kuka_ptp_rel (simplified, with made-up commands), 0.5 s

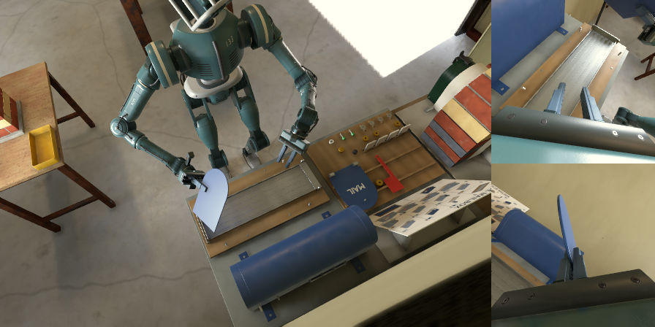R joints 14 55 -44 102 75 36 105, 541 -256 962, 90 32 31, 0 -70 72, 4. L joints 45 23 -33 89 65 -77 -30, 567 67 943, 30 -63 -72, -91 -41 -2, 30. Torso joints 391. Base. Camera 1077 -233 2023, -47 13 -87, 42 90 -9

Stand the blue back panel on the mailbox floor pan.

R: PTP_REL {A1 -2.86, A2 2.40, A3 4.40, A4 2.98, A5 18.78, A6 -2.22, A7 3.24}
R: GRIP(0.0)
L: PTP_REL {A1 -1.02, A2 -0.29, A3 0.33, A4 -0.10, A5 -0.14, A6 1.27, A7 0.67}
